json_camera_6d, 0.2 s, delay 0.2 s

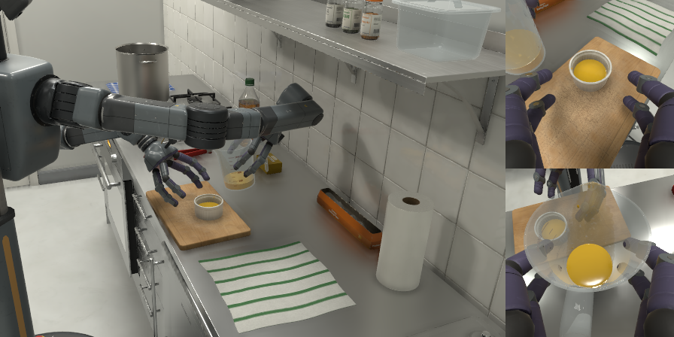R -42 -24 1709, -66 73 18, -19 -40 90, 106, tips 22 -64 177, 22 61 176, -22 56 176, -22 -59 176. L -194 62 1644, 68 73 -5, -45 36 -82, 114, tips 22 67 176, 22 -67 176, -22 -68 176, -22 67 176. Camera 837, 3 -91 -42
{"right": {"position": [-0.042, -0.024, 1.709], "rotation": [-0.724, -0.560, -0.403, -0.192, -0.398, 0.897], "gripper": 0.106, "thumb": [0.022, -0.064, 0.177], "index": [0.022, 0.061, 0.176], "middle": [-0.022, 0.056, 0.176], "ring": [-0.022, -0.059, 0.176]}, "left": {"position": [-0.194, 0.062, 1.644], "rotation": [0.576, -0.584, -0.572, -0.448, 0.360, -0.818], "gripper": 0.114, "thumb": [0.022, 0.067, 0.176], "index": [0.022, -0.067, 0.176], "middle": [-0.022, -0.068, 0.176], "ring": [-0.022, 0.067, 0.176]}}

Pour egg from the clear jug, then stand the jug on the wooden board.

{"right": {"position": [-0.119, -0.023, 1.709], "rotation": [-0.661, -0.633, -0.403, -0.153, -0.412, 0.898], "gripper": 0.091, "thumb": [0.022, -0.053, 0.177], "index": [0.022, 0.038, 0.176], "middle": [-0.022, 0.039, 0.176], "ring": [-0.022, -0.038, 0.176]}, "left": {"position": [-0.279, 0.019, 1.656], "rotation": [0.576, -0.583, -0.572, -0.450, 0.359, -0.818], "gripper": 0.115, "thumb": [0.022, 0.068, 0.176], "index": [0.022, -0.067, 0.176], "middle": [-0.022, -0.067, 0.176], "ring": [-0.022, 0.067, 0.176]}}
